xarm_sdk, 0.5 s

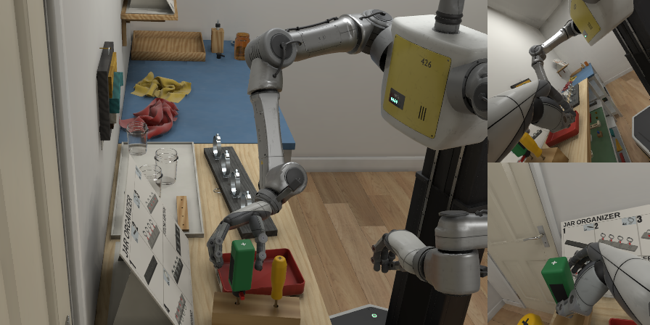R 708 214 172, 32 69 -65, 94 -33 11, 68, tips 12 8 134, 25 93 136, 6 93 136, -11 94 131. L 433 369 193, -3 -47 -88, 5 88 -47, 0, tips 19 -54 132, 24 -62 136, 6 -49 132, -11 -55 131. Camera 1207 1177 968, -41 -79 -46, -90 43 6
right.set_servo_cartesian([707.8, 214.2, 172.2, 170.3, -49.0, 77.7])
right.set_gripper_position(561)
right.move_thumb(11.6, 8.4, 134.3)
right.move_index(24.8, 93.1, 135.7)
right.move_middle(6.2, 92.9, 135.8)
right.move_ring(-11.4, 93.8, 131.4)
left.set_servo_cartesian([432.7, 368.5, 193.3, -152.1, 0.0, 176.7])
left.set_gripper_position(0)
left.move_thumb(19.4, -54.5, 131.8)
left.move_index(24.1, -62.3, 136.4)
left.move_middle(5.6, -48.6, 132.1)
left.move_ring(-11.4, -55.1, 131.2)

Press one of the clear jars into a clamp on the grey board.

right.set_servo_cartesian([692.6, 179.9, 218.2, 170.4, -49.0, 77.8])
right.set_gripper_position(563)
right.move_thumb(11.9, 8.2, 134.3)
right.move_index(24.6, 92.8, 135.7)
right.move_middle(6.3, 93.1, 135.8)
right.move_ring(-11.5, 93.5, 131.3)
left.set_servo_cartesian([432.5, 368.2, 193.4, -152.1, 0.0, 176.7])
left.set_gripper_position(1)
left.move_thumb(21.2, -75.4, 120.3)
left.move_index(21.4, -42.3, 128.0)
left.move_middle(5.6, -46.7, 131.1)
